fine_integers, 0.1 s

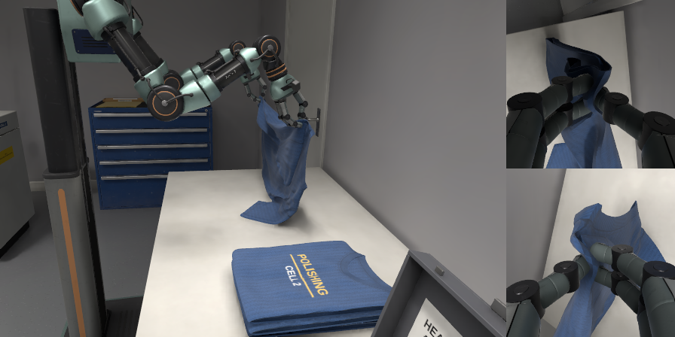R 628 -294 359, 45 -2 -89, -85 -31 -43, 0, tips 0 -7 145, 12 7 146, -12 7 146. L 648 283 358, 45 -2 -89, 85 -30 43, 0, tips 0 8 145, 12 -5 146, -12 -5 146. Base. Camera 254 -1328 559, 21 93 -31, 98 -22 2
62834,-29359,35907,-22794,16698,-5652,0,0,-737,14513,1152,749,14599,-1151,740,14604,64842,28304,35826,22644,16557,5241,0,0,841,14523,1151,-515,14629,-1152,-487,14591,0,0,0

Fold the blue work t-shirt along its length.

64046,-29483,34658,-22596,16717,-5831,0,0,1964,12842,1152,-1223,13540,-1151,-1360,13489,66502,28242,34672,22409,16556,5412,0,0,-1958,12760,1152,1634,13488,-1151,1553,13469,-15,2,0
